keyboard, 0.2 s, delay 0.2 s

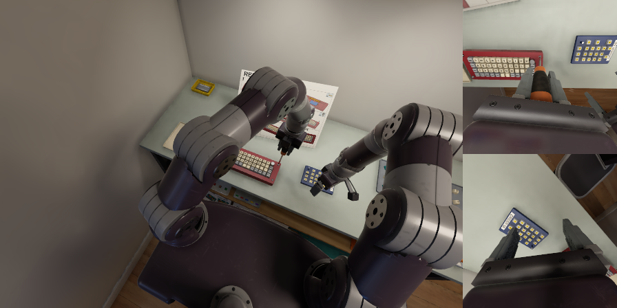R 361 777 295, -1 100 -1, -89 -1 -45, 88. L 214 720 433, 0 100 0, 83 0 -56, 30. Base. Head 24 60. Camera 1751, 0 87 50, 100 0 0

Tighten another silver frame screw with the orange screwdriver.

L> q23 x30
